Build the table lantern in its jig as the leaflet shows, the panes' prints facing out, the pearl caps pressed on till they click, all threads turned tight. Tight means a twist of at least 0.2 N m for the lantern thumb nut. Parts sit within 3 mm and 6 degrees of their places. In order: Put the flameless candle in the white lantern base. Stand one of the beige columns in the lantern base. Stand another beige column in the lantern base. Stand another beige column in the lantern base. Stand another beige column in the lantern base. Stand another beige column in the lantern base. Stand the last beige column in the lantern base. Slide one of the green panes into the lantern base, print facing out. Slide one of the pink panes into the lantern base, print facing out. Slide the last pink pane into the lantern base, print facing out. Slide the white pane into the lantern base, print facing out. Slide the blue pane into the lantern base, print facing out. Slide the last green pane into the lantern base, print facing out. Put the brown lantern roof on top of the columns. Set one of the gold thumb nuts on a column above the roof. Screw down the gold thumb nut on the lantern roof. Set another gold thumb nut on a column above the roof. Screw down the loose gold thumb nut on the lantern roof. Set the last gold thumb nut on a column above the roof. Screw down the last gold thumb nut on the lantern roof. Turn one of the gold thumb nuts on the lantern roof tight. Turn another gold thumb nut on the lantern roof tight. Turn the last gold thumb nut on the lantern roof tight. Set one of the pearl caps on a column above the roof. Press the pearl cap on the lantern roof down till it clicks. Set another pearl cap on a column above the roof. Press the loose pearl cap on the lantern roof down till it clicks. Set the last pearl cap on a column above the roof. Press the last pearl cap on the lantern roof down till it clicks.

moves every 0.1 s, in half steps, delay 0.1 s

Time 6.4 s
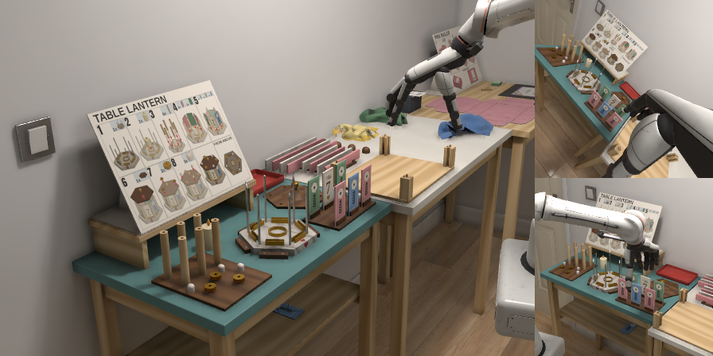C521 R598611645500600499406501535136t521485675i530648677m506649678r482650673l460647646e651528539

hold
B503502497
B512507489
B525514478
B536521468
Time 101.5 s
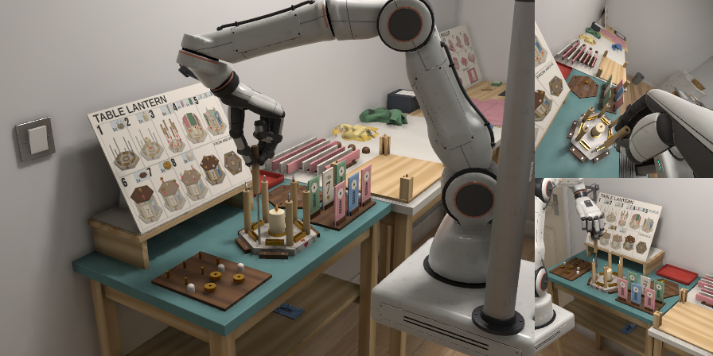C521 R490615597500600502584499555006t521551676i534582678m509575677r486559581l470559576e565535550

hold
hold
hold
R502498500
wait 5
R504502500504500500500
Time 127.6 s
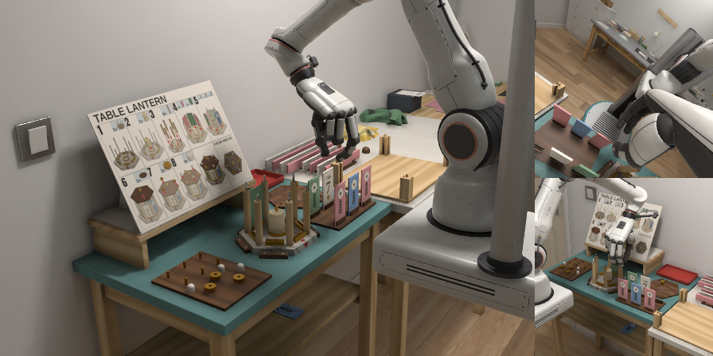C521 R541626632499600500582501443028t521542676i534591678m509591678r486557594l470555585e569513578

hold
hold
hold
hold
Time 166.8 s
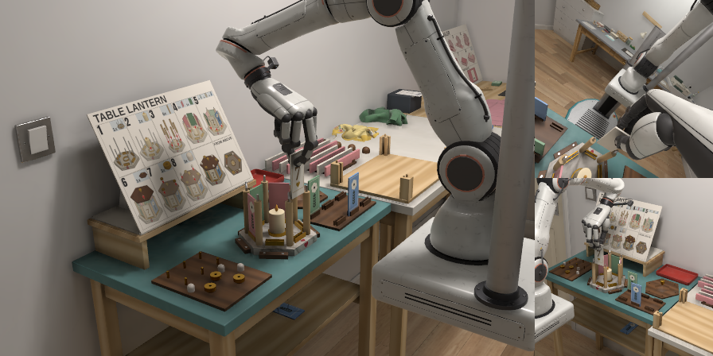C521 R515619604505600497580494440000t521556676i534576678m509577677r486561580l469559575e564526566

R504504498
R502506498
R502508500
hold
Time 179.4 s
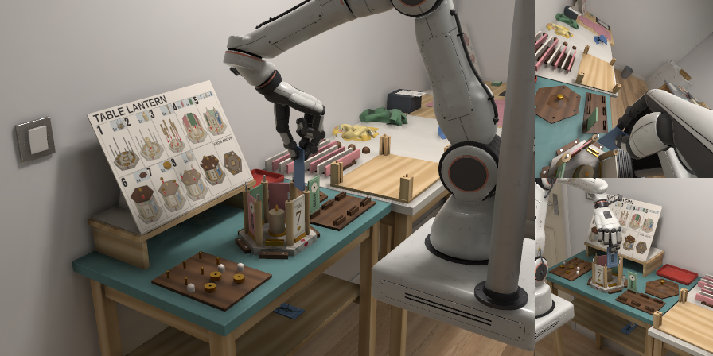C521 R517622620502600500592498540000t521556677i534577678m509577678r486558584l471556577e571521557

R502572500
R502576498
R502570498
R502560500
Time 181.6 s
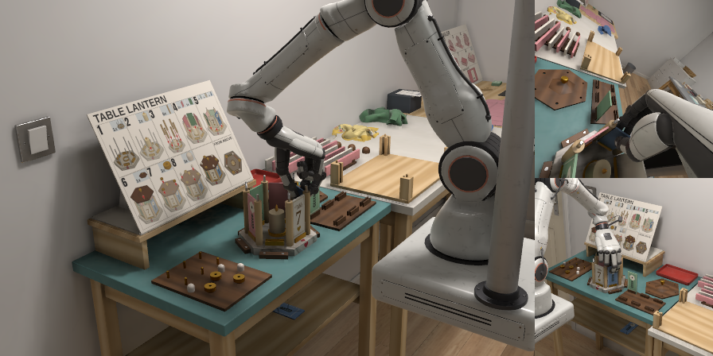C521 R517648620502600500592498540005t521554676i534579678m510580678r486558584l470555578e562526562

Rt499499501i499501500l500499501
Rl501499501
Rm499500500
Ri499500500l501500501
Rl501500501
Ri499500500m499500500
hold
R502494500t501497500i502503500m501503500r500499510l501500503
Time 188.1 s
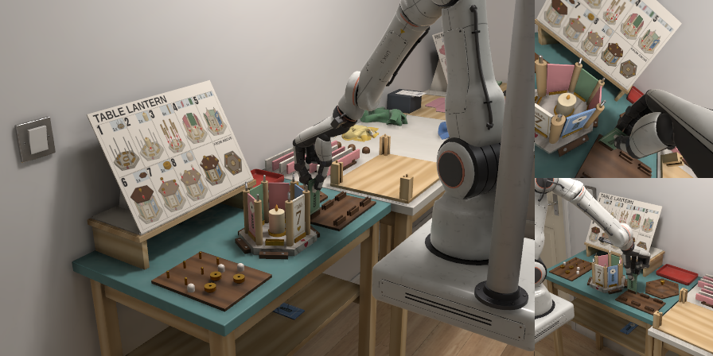C521 R527651644501600499417501556002t521553677i534576678m509576679r486557594l469555585e591518561

Rt501511497i499499499m499494498r500500496l501501497
R500498498t501513496i499498498m499494497l501501496
Rm500493497r500500496l501501496
Ri500497499r500500496l501501496
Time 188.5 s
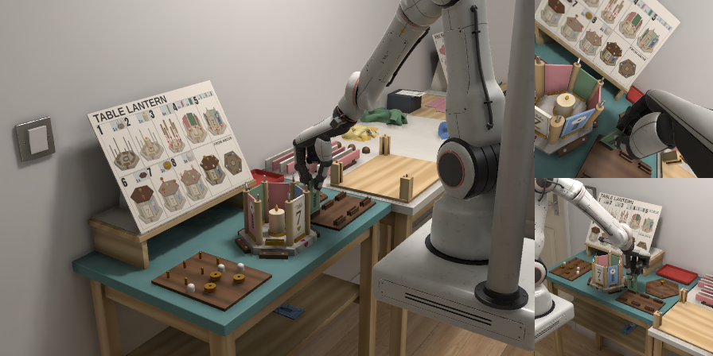C521 R527651644501600499418501558000t521555677i533576678m509575679r486557591l470556582e591517561

Rr500500496
Rr500501497l502499500
Ri499497499m499496498l502499500
hold
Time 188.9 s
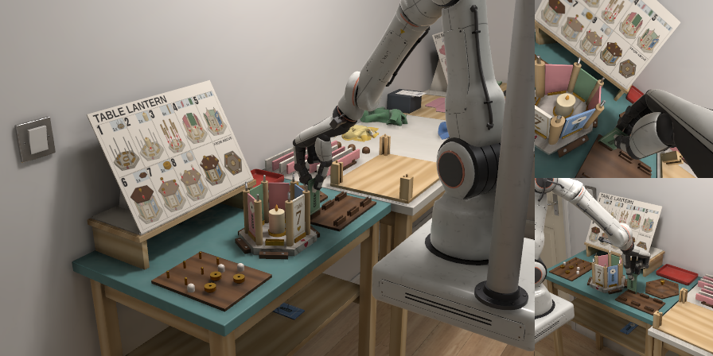C521 R527651644501600499418501558000t522555677i533576678m510576679r486557586l472556579e591517561

Rl502499501
Rm500495498
Rt501510497
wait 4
R502468498
R502436498
R500410498
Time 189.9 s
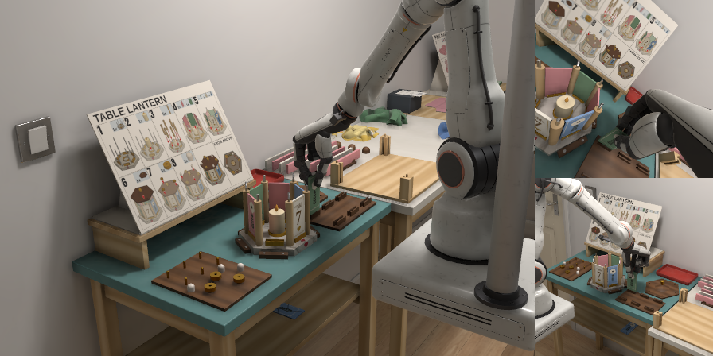C521 R527647644500600499418501558000t522555677i533577678m510576679r486557586l472556579e591517559

R498398496500502500500
R495390490500508500500
R491396479498512498500
R484414469498518498500
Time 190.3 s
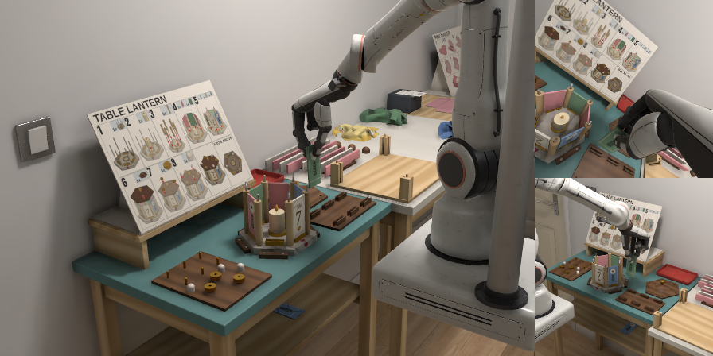C521 R526622641500600500421500562000t522555677i533577678m510576679r486557586l472556579e600515542

R479432460500524498500
R475444456500526500500
R475460456500528500500
R475474456500528498500
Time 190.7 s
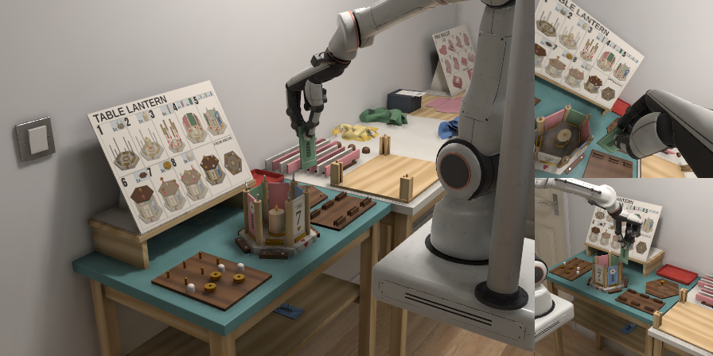C521 R521610633500600501435500576000t522555677i533577678m510576679r486557586l472556579e607516533

R475480456500528498500
R475482456500528500500
R471486452500530500500
R469490448500534500500
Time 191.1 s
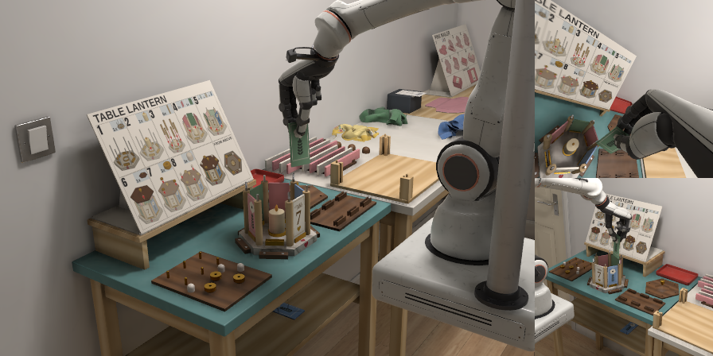C521 R516607624501600501451499587000t522555677i533577678m510576679r486557586l472556579e611516531

R468492444500536500500
R462494435500540500500
R455496425500548500500
R453508421500550500500
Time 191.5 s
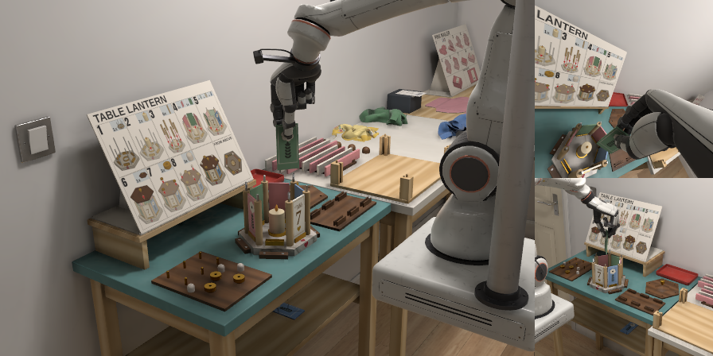C521 R507604609500600504485496599000t522555677i533577678m510576679r486557586l472556579e610516538

R459538429500546498500
R469562448498534498500
R484566473496516498500
R497550490496506500500
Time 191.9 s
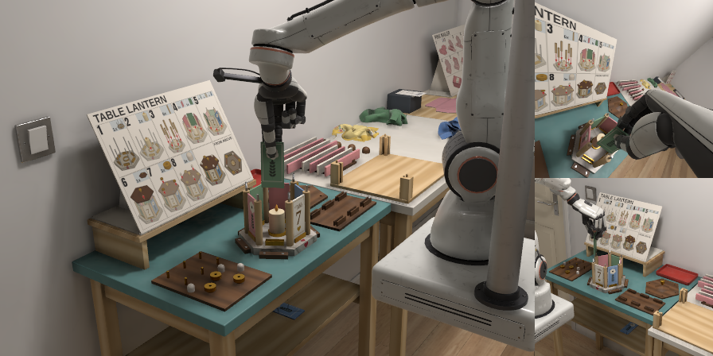C521 R500613598501600506510494599000t522555677i533577678m510576679r486557586l472556579e598515543

R504526498
R504506498
hold
R502498500498498500500
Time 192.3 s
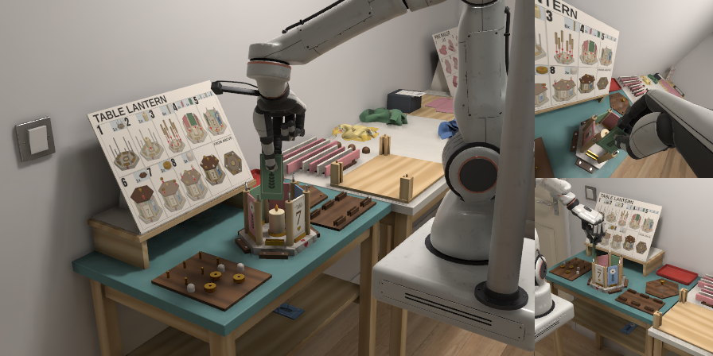C521 R500618597501600505511495599000t522555677i533577678m510576679r486557586l472556579e594515543

hold
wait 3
R502500502
hold
hold
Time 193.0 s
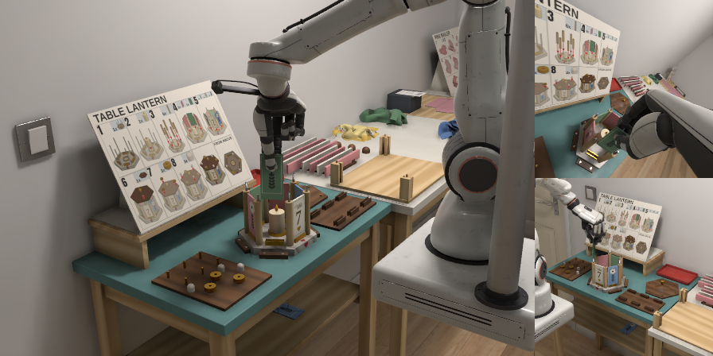C521 R500618598501600504511496599000t522555677i533577678m510576679r486557586l472556579e595515543

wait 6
R502500500502500500500
R504504498506500498500
R504508498508498499500
R502508498506498500500
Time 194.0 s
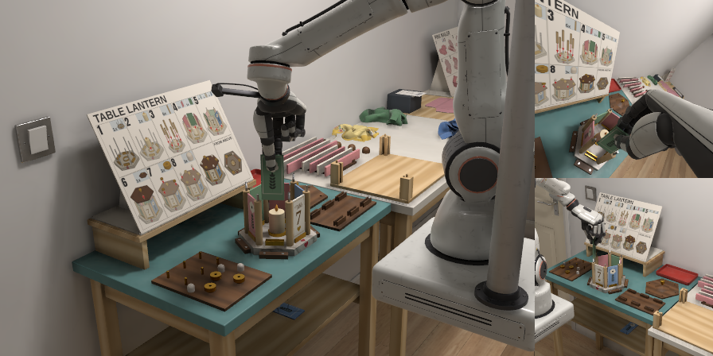C521 R500619597502600508510492599000t522555677i533577678m510576679r486557586l472556579e594515543

R502506500
R502506500
R502506500
R502506500
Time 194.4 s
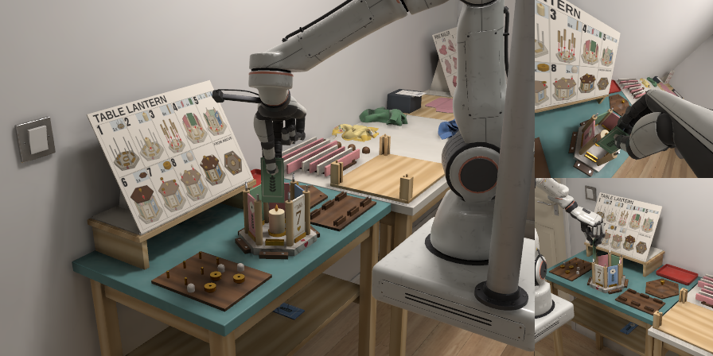C521 R500620597501600509510491599000t522555677i533577678m510576679r486557586l472556579e594515543

R502506500
hold
hold
hold
R502524502
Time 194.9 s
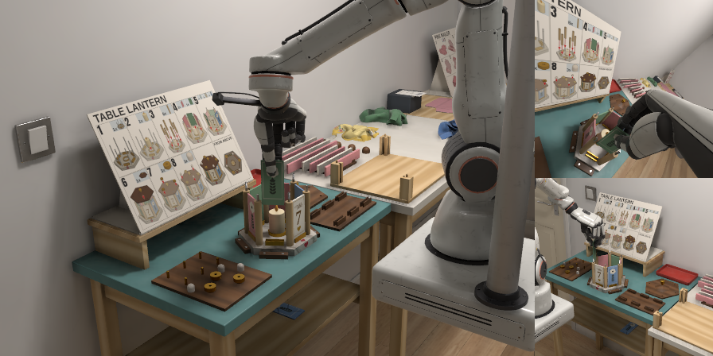C521 R500622597501600509510491599000t522555677i533577678m510576679r486557586l472556579e593515543

R502552502
R502572500
R502578500
R502572500
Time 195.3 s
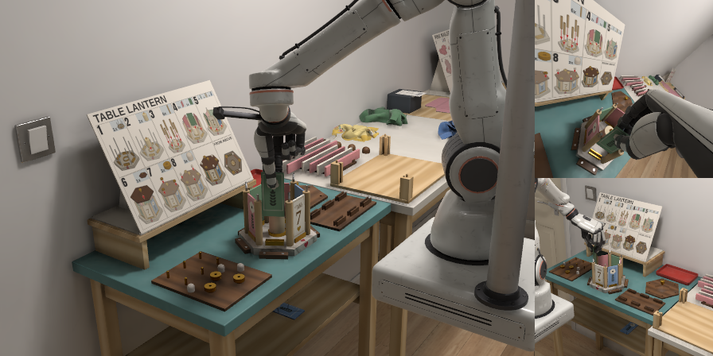C521 R500634597502600509510491599000t522555677i533577678m510576679r486557586l472556579e585516545

R502558500
R502538500
R502524500
R504518500
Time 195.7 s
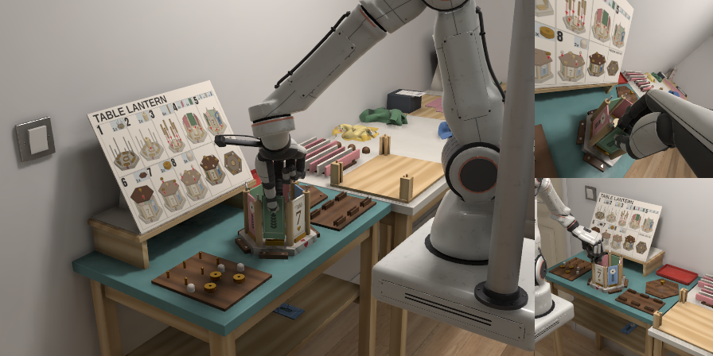C521 R500645597502600509510491599000t522555677i533577678m510576679r486557586l472556579e580517546

R504516500500500500500
R502510500
hold
hold
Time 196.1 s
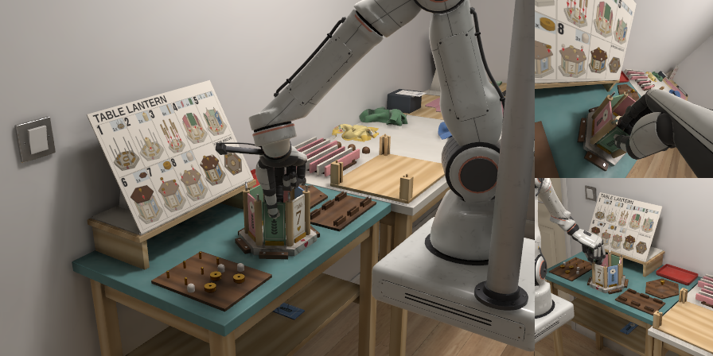C521 R500648597502600509510491599000t522555677i533577678m510576679r486557586l472556579e577518546

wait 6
Rt500497499i500502500m500502500l500499501
Rt500498499
Rt500498499i500502500m501503500
Rt500497500i500502500l500499501
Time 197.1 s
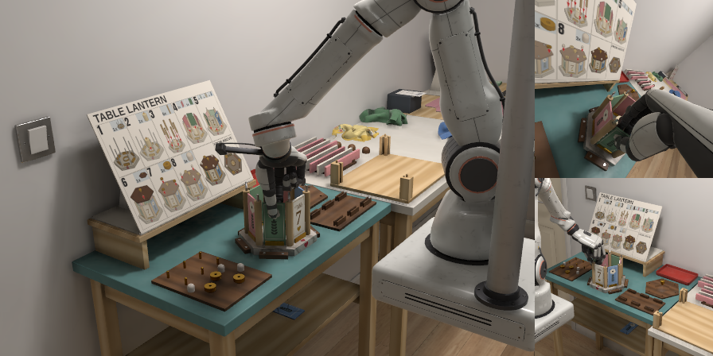C521 R500648597502600509510491599004t522553676i533579678m510578679r486557586l471555579e577518546

Rt499498501i500502500m500501500
Rt499499501i499501500m499501499
Rm499502500l501499501
Rt500501500
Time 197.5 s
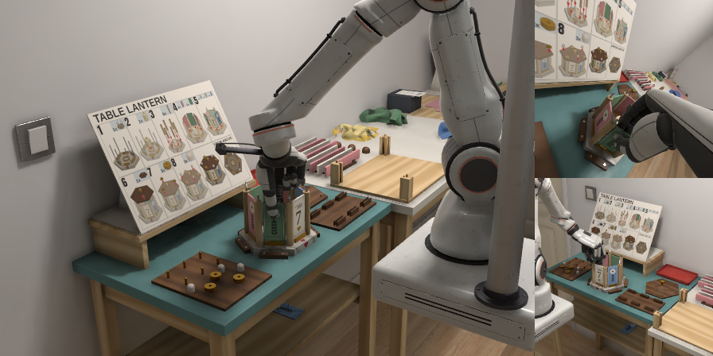C521 R500648597502600509510491599007t521551677i533580678m510579679r486558586l470554580e577518546

Rt500501500i499500500m499501499
Rm499500499l501499501
hold
Ri499500500m499500500
R502494500t500497500i502503500m500503500r500500503l500502501
R502470500t500491500i502509500m501509500
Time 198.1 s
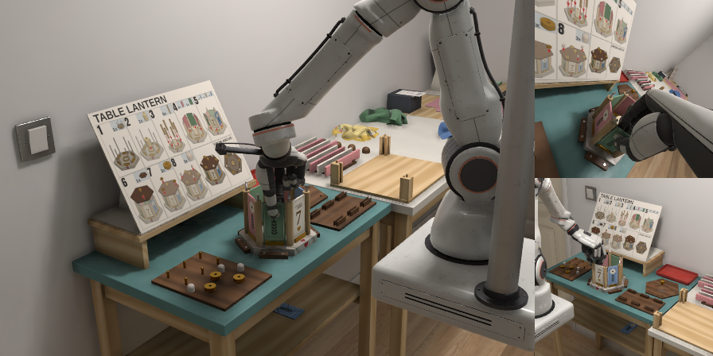C521 R500648597502600509510491599007t521552677i532580678m508581678r486558586l471552581e577518546

R502440502t500486500i502514500m501514500
R504414506t501487500i501513500m500513500r500500503l500501501
R507404516m500508500l500501502
R509410541r500500503
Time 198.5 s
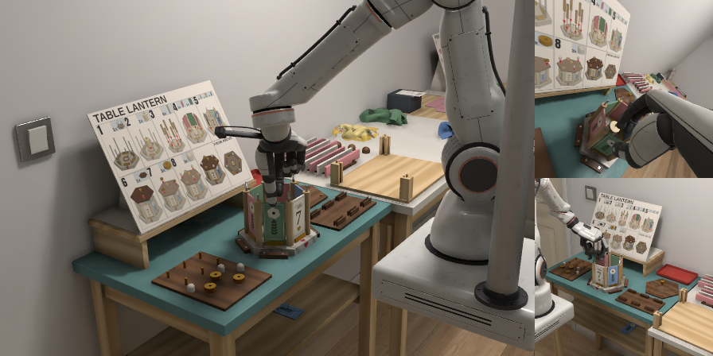C521 R500634598501600509510491599036t521538677i534595678m509595678r486557590l470554583e588516544

R513430569498500500500t500499500r500500503
R516466591496502500500
R519500602
R519524606500502500500
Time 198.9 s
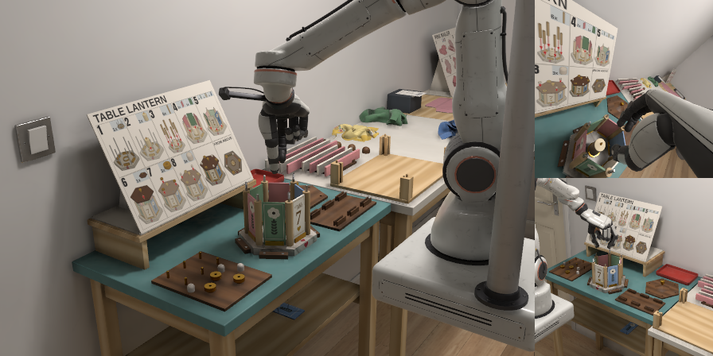C521 R503622611501600506510493599040t522536677i534597678m509597678r486557593l470555584e592515545

R521534604500502502500
R521538602500500502500
R521538602500500502500
R519540604
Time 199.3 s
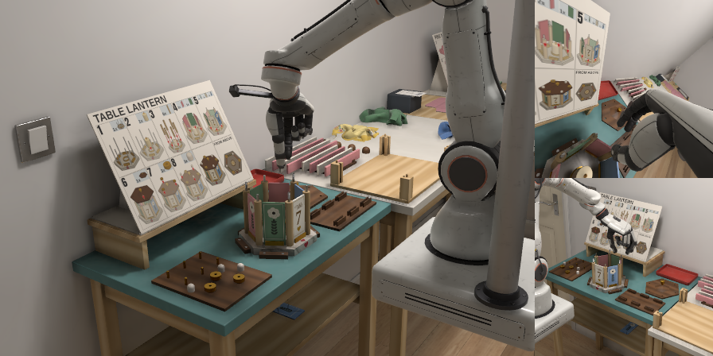C521 R507630636501600503511497599040t522536677i534597678m509597678r486557594l470555584e584517553

R519540604502502500500
R521540604500502502500
R521538602500502502500
R521538602
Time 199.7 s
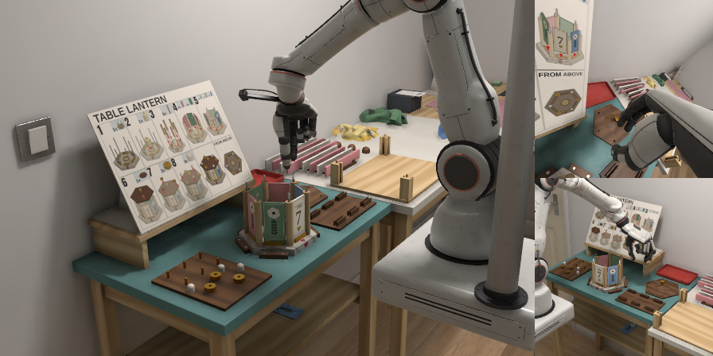C521 R511639659501600500511500599040t522536677i534597678m509597678r486557594l470555584e576522566

R520542598502502502500
R516554583
R514566565502502500500
R508564537502500500500
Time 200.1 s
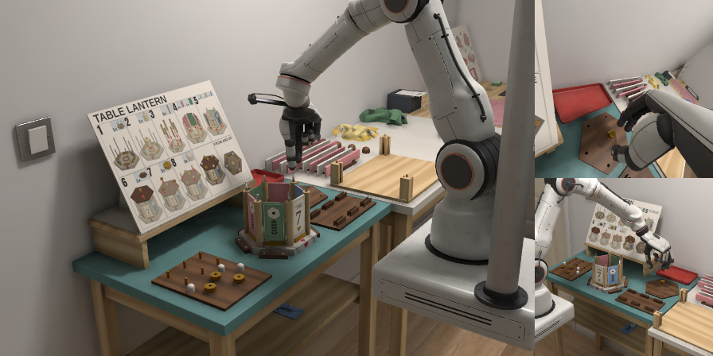C521 R514647677500600499512501599040t522536677i534597678m509597678r486557594l470555584e571527577

R503554514
R502530502
hold
R500500498
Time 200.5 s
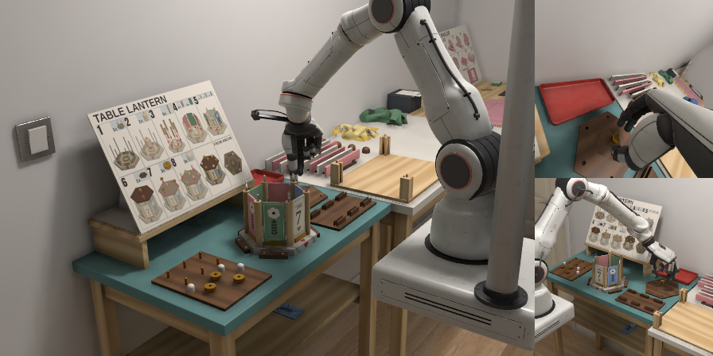C521 R516659682500600499512501599040t522536677i534597678m509597678r486557594l470555584e568532584

hold
hold
hold
R500498496
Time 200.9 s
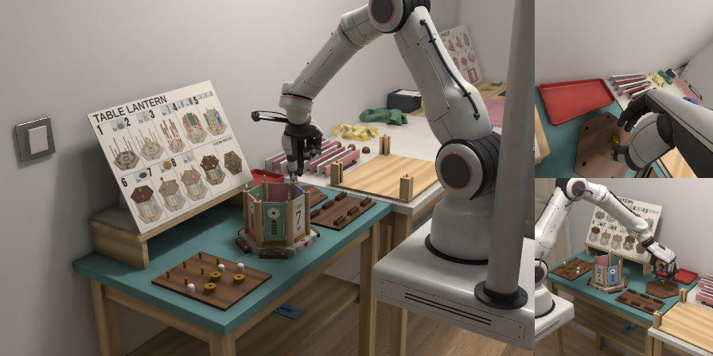C521 R515659682500600499512501599040t522536677i534597678m509597678r486557594l470555584e568532584

hold
hold
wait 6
R502518498500498500500t500505500i500496500m500495500
R502536498500494500500
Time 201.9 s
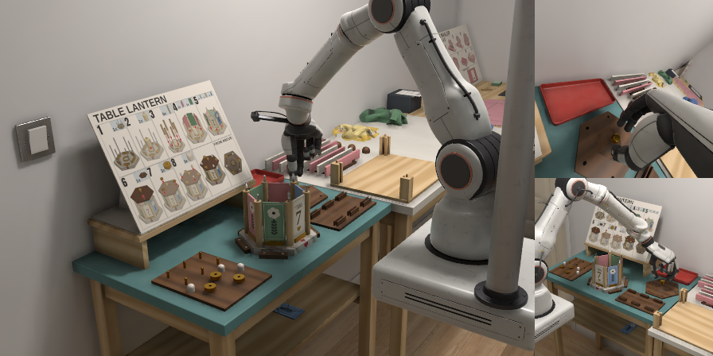C521 R515659682500600499512501599040t522536677i534597678m509597678r486557594l470555584e567532583

R502544498500494500500t500505500i500496500m500495500
R502534498500494502500t500504500i500496500m500495500
R502520498t500504500i500496500m500495500
R502504500502502500500t500504500i500496500m500495500
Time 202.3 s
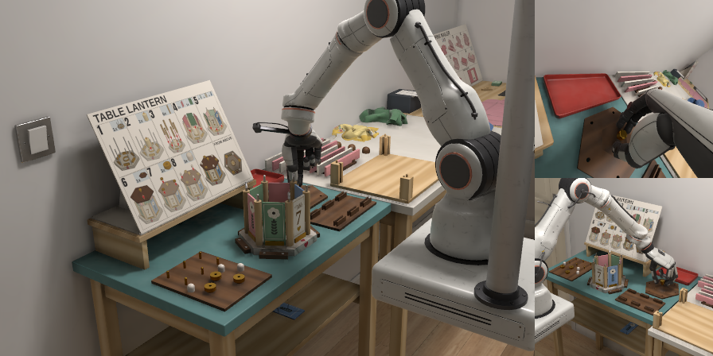C521 R515668681500600499507501600027t522543677i534591678m509590678r486557594l470555584e566535587

Rt499504500i500496500m500501500
R500498498500502500500t499504500i500496500m500501500
R502498498500504500500t500504500i500496500
Rt500504500i500496500
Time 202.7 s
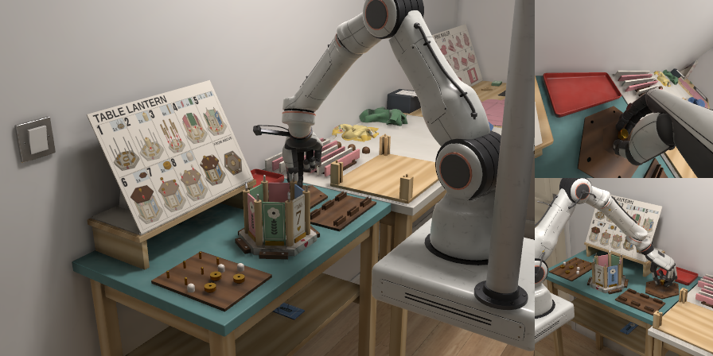C521 R515668682500600499509501600020t521547677i534587678m509589678r486557594l470555584e565535587

R500498498500502500500t500504500i500496500
R500498498500502500500t500501500i499500500m500499500
R500498500500504500500t501504498i499499499m500497499r500500498l500501499
Rt501505498r500500496l501501496
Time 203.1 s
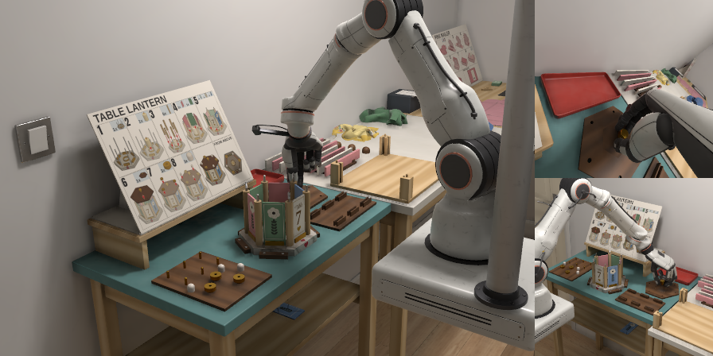C521 R515668682500600499511501599016t521550677i534584678m509589678r486557594l470555584e565535587

R502498498t501506498i500497499m500496499
Rt501507498i499496499r499500496l501501496
Rt501508498m500495499r499500496l501501497
Rr500500496l501501497
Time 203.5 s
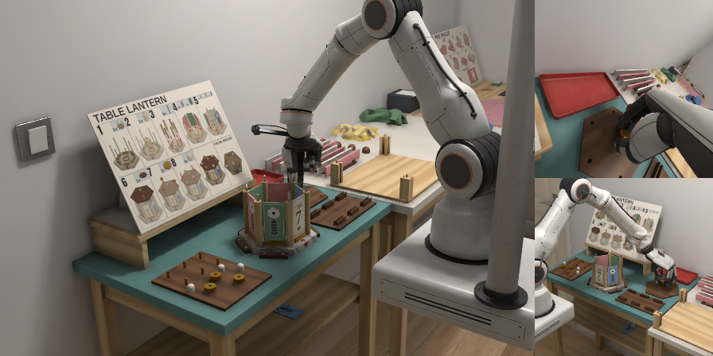C521 R515668682500600499512501599014t521550676i534583678m509587678r486557588l470557580e565535587

Rr500501497l502499500
hold
hold
Rl502499501
hold
Rm499497499
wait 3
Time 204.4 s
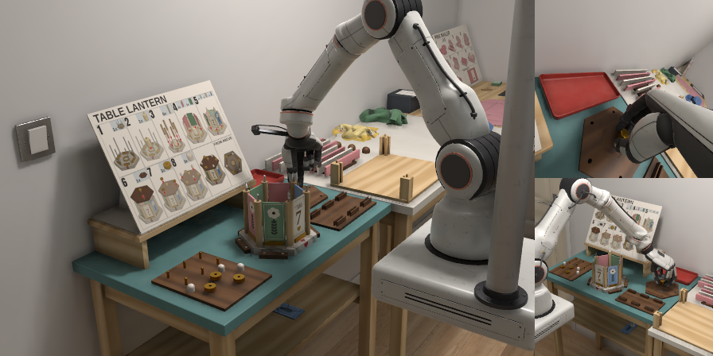C521 R515668682500600500512500599014t521550676i533583678m509587678r486558586l472555579e565535587

hold
R502470498
R502438498
R500410498l500499501
R498398494
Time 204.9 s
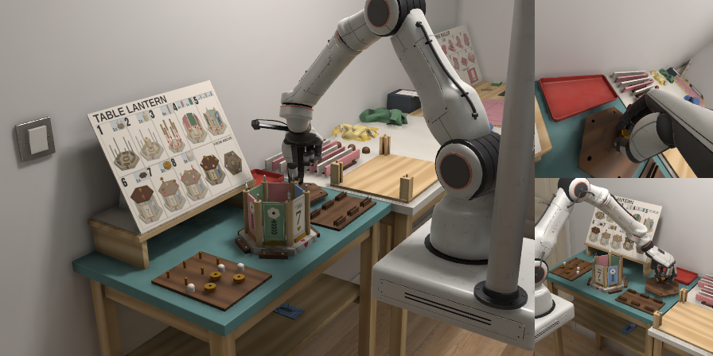C521 R515662682500600500512500599012t521552676i533583678m508586678r486558586l472555579e567533584

R497394482
R494398470l500499501
R491406451
R488420433
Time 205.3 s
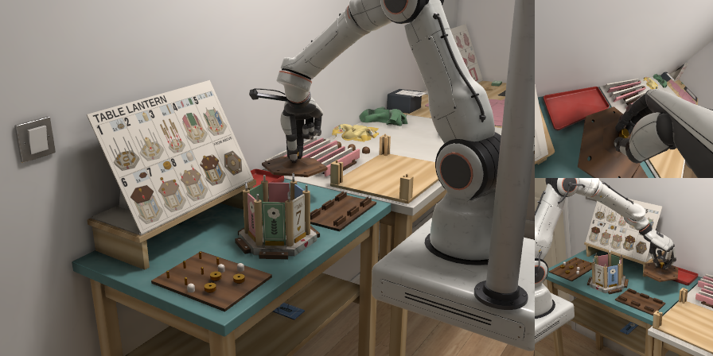C521 R515640678500600500512500599012t521552676i533584678m508586678r486558585l470554580e573525575

R484438417
R482452407498502500500
R481468398
R481478394
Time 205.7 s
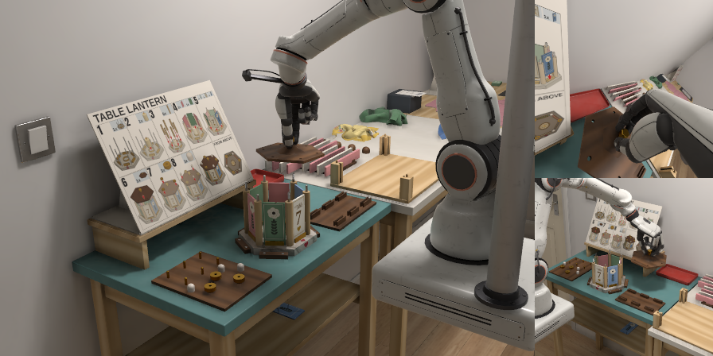C521 R511626661500600500513500599012t521552676i533584678m508586678r486558585l470554580e580519562

R481484392
R481484394
R481484394
R481486396
